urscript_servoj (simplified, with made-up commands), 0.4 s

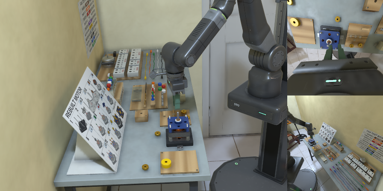R joints 11 35 93 0 52 25, 497 -155 152, 0 0 -100, -59 -81 0, 17. Torso joints 492. Base. Camera 1355 616 826, -58 -66 -47, -71 70 -9
servoj([0.2004, 0.6032, 1.6224, 0.0015, 0.9153, 0.4305])
rq_move(216)
set_torso([0.492])
set_base([0.000, 0.000, 0.0000])

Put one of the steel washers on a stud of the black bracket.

servoj([0.3169, 0.6837, 1.7081, -0.0071, 0.7503, -0.0887])
rq_move(209)
set_base([0.000, 0.000, 0.0001])
